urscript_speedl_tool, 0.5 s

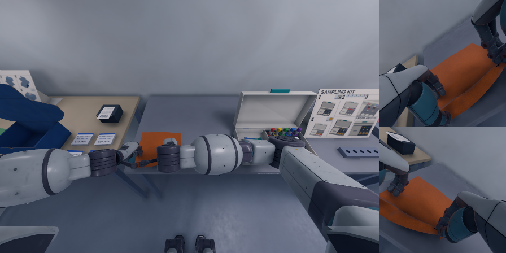R -98 616 309, 0 100 0, -6 0 100, 0, tips 21 53 153, 32 62 155, 7 59 154. L -285 643 306, 0 100 0, 0 0 -100, 40, tips 21 -28 153, 29 -88 154, 5 -89 154. Base. Head 0 50. Camera 670, 0 77 64, 100 0 0

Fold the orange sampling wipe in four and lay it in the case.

speedl(in_tool([0.000, 0.000, 0.000, 0.00, 0.00, 0.00]), a=5) # right
rq_move(255) # right
set_thumb([0.000, 0.000, 0.000]) # right
set_index([0.000, 0.000, 0.000]) # right
set_middle([0.000, 0.000, 0.000]) # right
speedl(in_tool([0.001, -0.001, 0.006, 0.00, -0.02, -0.02]), a=5) # left
rq_move(168) # left
set_thumb([0.000, 0.000, 0.000]) # left
set_index([0.000, 0.000, 0.000]) # left
set_middle([0.000, 0.000, 0.000]) # left
set_base([0.000, 0.000, 0.000])
set_head([0.00, 0.00])
